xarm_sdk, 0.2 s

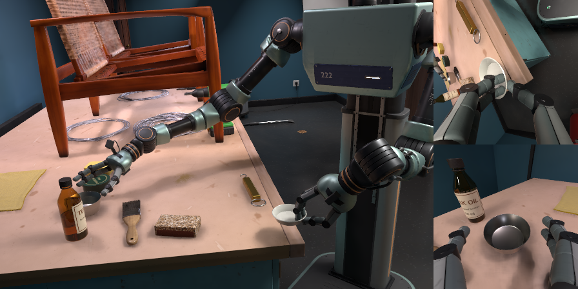R 691 -548 70, 94 0 -34, 0 -100 0, 124, tips 0 -71 146, 12 69 147, -12 70 147. L 485 45 63, 4 -66 -75, -6 75 -66, 0, tips 0 9 145, 12 -8 147, -12 -7 147. Camera 1198 409 537, -71 -62 -33, -65 76 -6
right.set_servo_cartesian([690.9, -548.2, 70.5, -180.0, -70.1, 0.2])
right.set_gripper_position(835)
right.move_thumb(0.0, -71.3, 145.6)
right.move_index(11.5, 69.4, 146.5)
right.move_middle(-11.5, 70.0, 146.5)
left.set_servo_cartesian([484.6, 44.8, 63.4, -138.6, -0.7, -176.1])
left.set_gripper_position(0)
left.move_thumb(0.0, 8.8, 145.2)
left.move_index(11.5, -8.0, 146.7)
left.move_middle(-11.5, -7.3, 146.5)

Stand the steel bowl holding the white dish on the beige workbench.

right.set_servo_cartesian([707.7, -549.2, 43.4, -180.2, -70.0, 0.3])
right.move_thumb(0.0, -70.5, 145.8)
right.move_index(11.5, 69.8, 146.8)
right.move_middle(-11.5, 69.2, 146.7)
left.set_servo_cartesian([485.1, 44.9, 62.9, -138.5, -0.7, -176.0])
left.move_thumb(0.0, -6.3, 137.0)
left.move_index(11.5, 5.8, 140.0)
left.move_middle(-11.5, 4.0, 141.1)
